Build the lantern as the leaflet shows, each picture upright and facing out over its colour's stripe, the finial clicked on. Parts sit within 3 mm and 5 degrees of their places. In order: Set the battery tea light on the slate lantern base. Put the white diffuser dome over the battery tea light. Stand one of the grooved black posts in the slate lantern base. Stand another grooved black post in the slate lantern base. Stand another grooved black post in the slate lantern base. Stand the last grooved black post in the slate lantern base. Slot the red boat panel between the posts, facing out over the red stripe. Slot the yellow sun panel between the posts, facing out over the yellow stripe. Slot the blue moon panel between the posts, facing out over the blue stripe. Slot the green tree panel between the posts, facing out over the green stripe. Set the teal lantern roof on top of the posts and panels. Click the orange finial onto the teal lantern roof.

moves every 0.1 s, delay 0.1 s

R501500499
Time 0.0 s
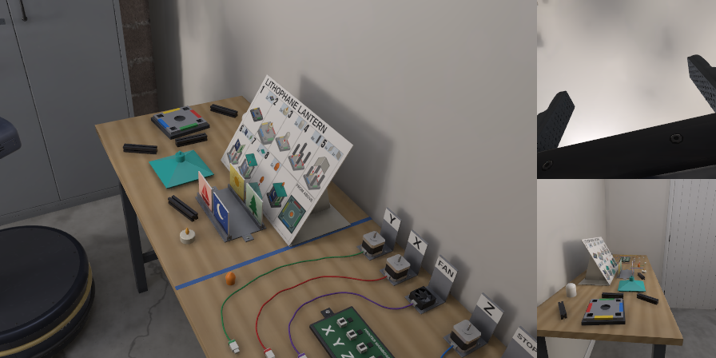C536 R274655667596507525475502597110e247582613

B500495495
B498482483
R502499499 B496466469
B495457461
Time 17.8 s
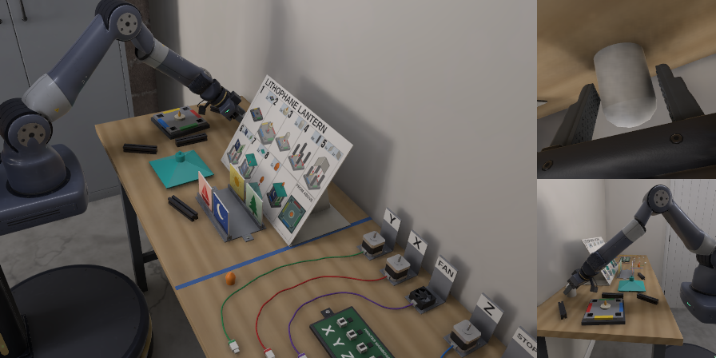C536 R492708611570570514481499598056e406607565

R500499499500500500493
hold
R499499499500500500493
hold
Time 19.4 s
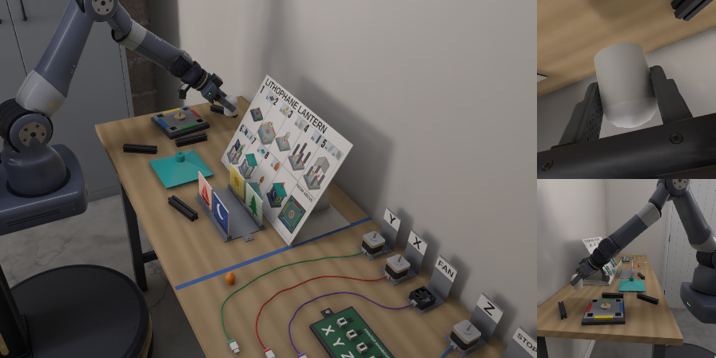C536 R471692614568570522470499595045e390590558

R447489505500491501500
R446491505500491500500
R446494505500490500500
R447497505500490500500
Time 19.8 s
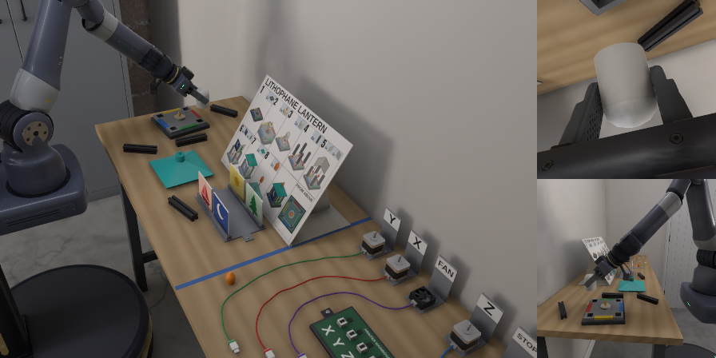C536 R447688615564570531457500590045e377582553

R458503503501493500500
R469510502501495500500
R483516501500497501500
R494520500
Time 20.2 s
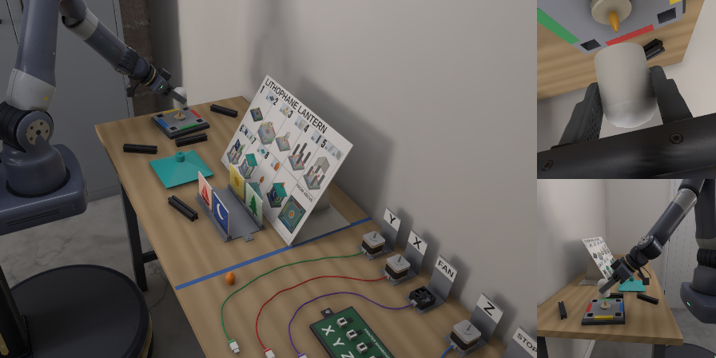C536 R433692615561570536450499586045e372581554

R499518500500499500500
R499513500
R500506499
hold
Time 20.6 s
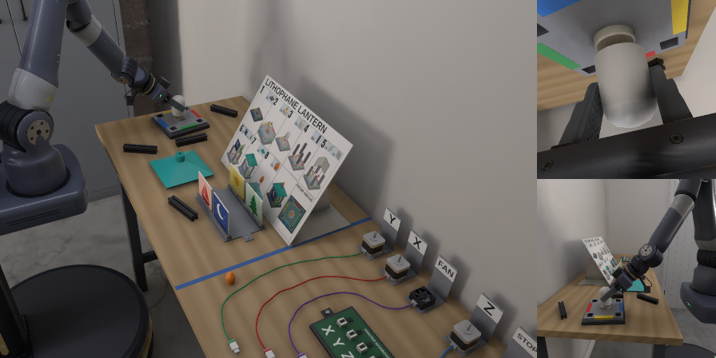C536 R432698615561570537449499586045e375584558

hold
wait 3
R501499499
hold
hold
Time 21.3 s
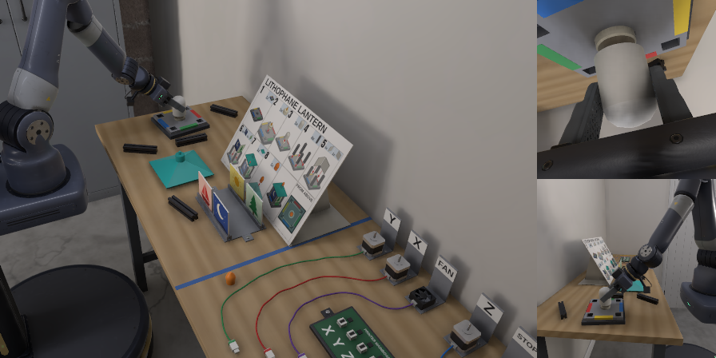C536 R433698615561570537449499586045e375584558

hold
R500501499
R500503499
R500505499
R500505499
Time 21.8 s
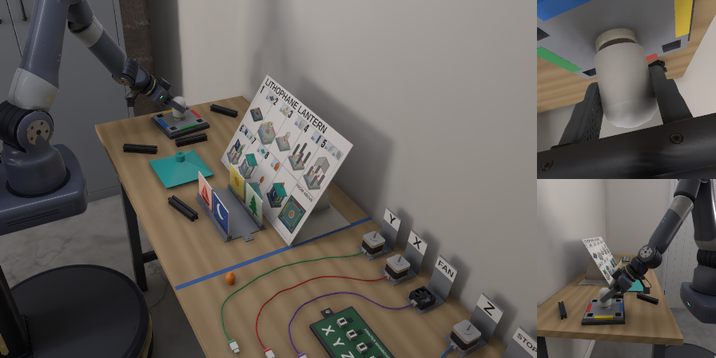C536 R433699615561570537449499586045e376584559

R500505499
R499505499
R499505499
R500504499
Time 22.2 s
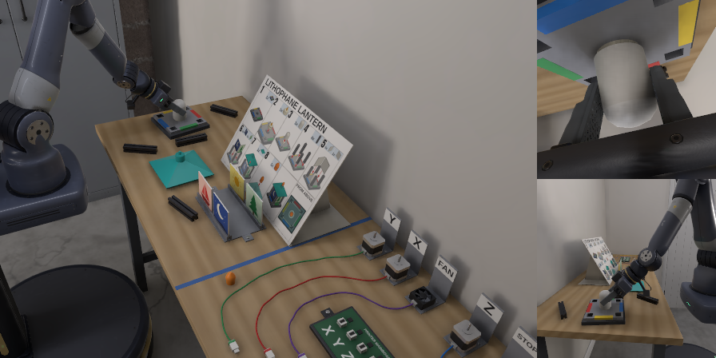C536 R433702615561570537449500586045e377586561

R500502499
hold
hold
R500500499500500500515
hold
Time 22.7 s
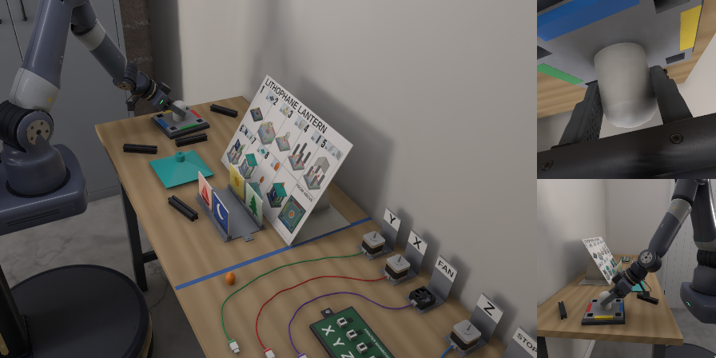C536 R433702615561570537449500586048e377586561

hold
hold
hold
hold
R493492495
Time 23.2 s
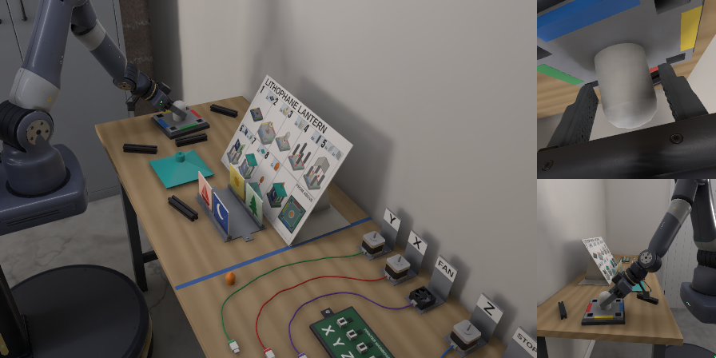C536 R433702615561570536449500586060e377586561

R484483490
R475477484501502500500
R470476478501504501495
R464481469500509502500
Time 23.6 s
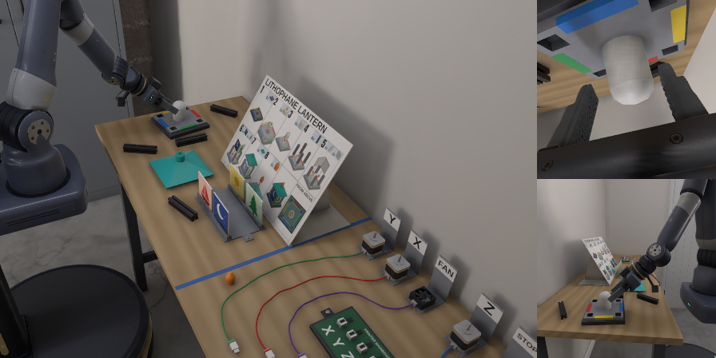C536 R423694609562570535451499587056e368579552

R460490462500514502493
R458498458499517503500
R459502456499520504497
R461506455499521504500
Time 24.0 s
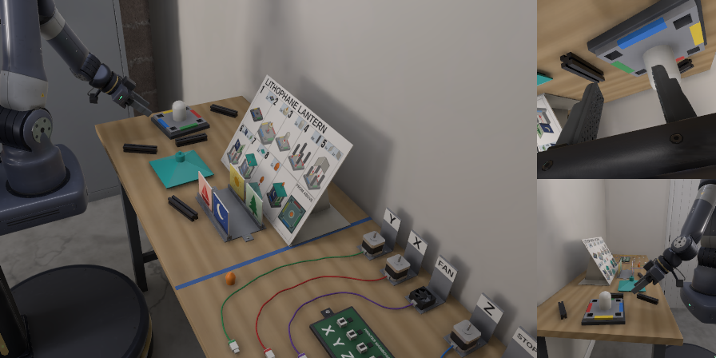C536 R406691590566573519474498597046e357574542

R463509456499521504500
R471512461498519504500
R480515467498516504500
R494518478499511503500
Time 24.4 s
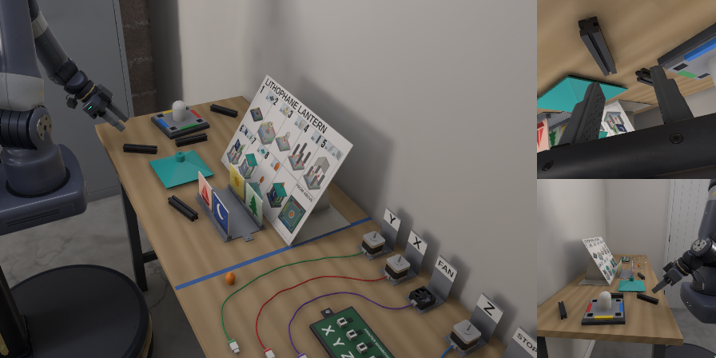C536 R394696573564576499502500600046e353574542

R505518488
R506512494500502501500
hold
hold
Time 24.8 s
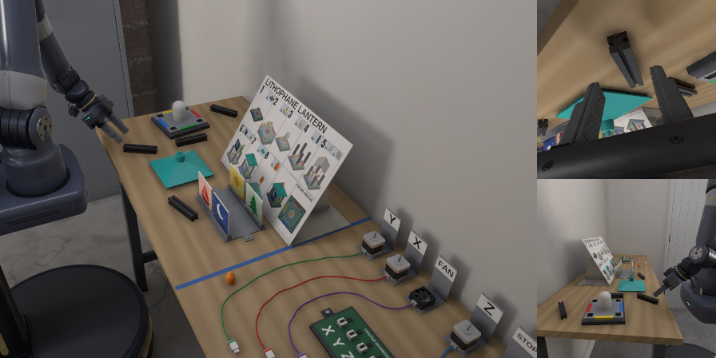C536 R396701570563577496507500600046e355575547

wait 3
R501500500
R501500501
hold
hold
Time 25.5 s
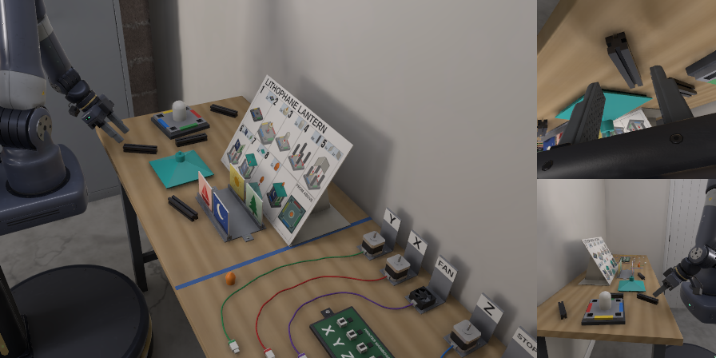C536 R396701570563577496507500600046e355576548

hold
R505506498
R511513497
R514517498
R514517498500500499484
